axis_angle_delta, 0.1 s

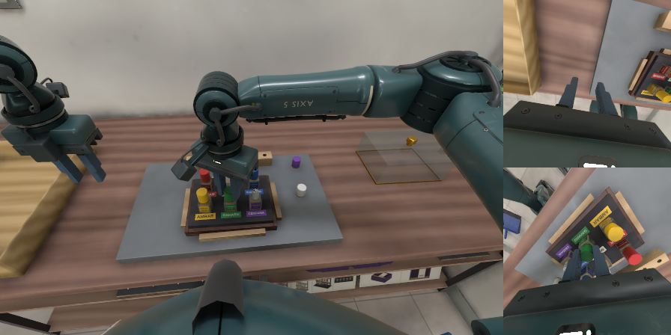R 401 9 110, 0 0 -100, 51 86 0, 22. L 430 278 160, 1 0 -100, -6 -100 0, 34. Base. Camera 110 -8 472, 70 -7 -71, -10 -99 0

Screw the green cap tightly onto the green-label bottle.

right position: 0.0 0.0 0.0; rotation: 0.04 0.13 -0.99 0.5; gripper: 3.4
left position: 0.0 0.0 0.0
base: 0.0 0.0 0.0
